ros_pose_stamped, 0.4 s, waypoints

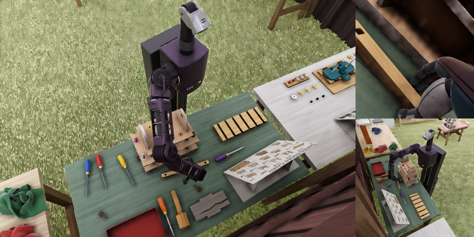R 334 -206 17, -1 0 -100, -99 15 1, 42, tips 13 12 104, 18 67 105, 4 67 105, -11 67 102, -23 69 92. Base. Camera 609 -500 1300, -38 31 -87, 62 79 1
pose: {position: {x: 0.3335, y: -0.2064, z: 0.0166}, orientation: {x: 0.651, y: -0.759, z: -0.004, w: 0.001}}
gripper: {position: 0.0416}
thumb: {thumb_x: 0.0126, thumb_y: 0.0124, thumb_z: 0.1041}
index: {index_x: 0.0179, index_y: 0.0666, index_z: 0.1052}
middle: {middle_x: 0.0035, middle_y: 0.0667, middle_z: 0.1054}
ring: {ring_x: -0.0109, ring_y: 0.0672, ring_z: 0.1016}
little: {little_x: -0.0230, little_y: 0.0687, little_z: 0.0922}
base: {forward: 0.0000, left: 0.0000, turn_left: 0.000}

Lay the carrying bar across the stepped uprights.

pose: {position: {x: 0.3334, y: -0.2054, z: 0.0134}, orientation: {x: 0.648, y: -0.762, z: 0.000, w: -0.001}}
gripper: {position: 0.0315}
thumb: {thumb_x: 0.0126, thumb_y: 0.0184, thumb_z: 0.1041}
index: {index_x: 0.0179, index_y: 0.0616, index_z: 0.1052}
middle: {middle_x: 0.0035, middle_y: 0.0617, middle_z: 0.1054}
ring: {ring_x: -0.0109, ring_y: 0.0622, ring_z: 0.1016}
little: {little_x: -0.0230, little_y: 0.0657, little_z: 0.0922}
base: {forward: 0.0004, left: -0.0002, turn_left: 0.000}
